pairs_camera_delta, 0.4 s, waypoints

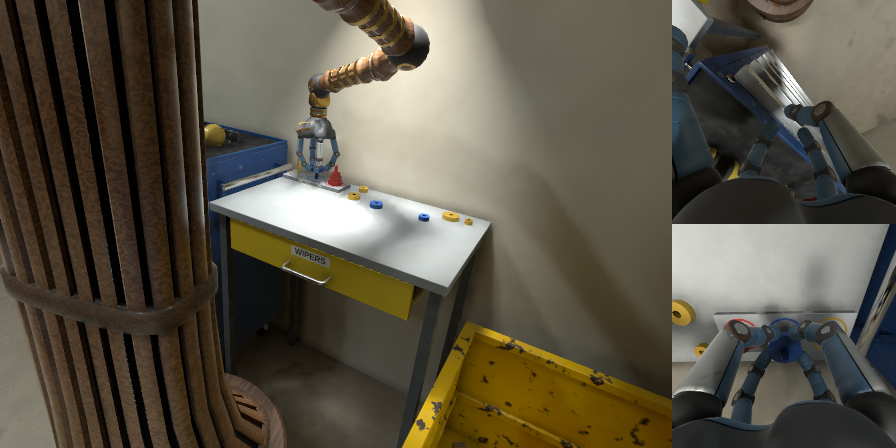R -76 -210 1461, -8 91 41, -22 -42 88, 44, tips 0 -21 178, 22 0 179, 0 43 178, -42 0 178. L -580 -272 1239, -8 91 41, -42 34 -84, 20, tips 0 14 179, 140 0 161, 0 -26 179, -45 0 179. Base. Camera 1342, 8 -91 -41

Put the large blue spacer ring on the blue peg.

R: position x=+0 y=+11 z=+4 rotation rx=-0.1 ry=+0.1 rz=+0.0 grip=-15 thumb thumb_x=+0 thumb_y=+8 thumb_z=-4 index index_x=-13 index_y=+1 index_z=-6 middle middle_x=-1 middle_y=-16 middle_z=-6 ring ring_x=+14 ring_y=+1 ring_z=-5 | L: position x=+0 y=+0 z=+0 thumb thumb_x=+0 thumb_y=+0 thumb_z=+0 index index_x=+0 index_y=+0 index_z=+0 middle middle_x=+0 middle_y=+0 middle_z=+0 ring ring_x=+0 ring_y=+0 ring_z=+1
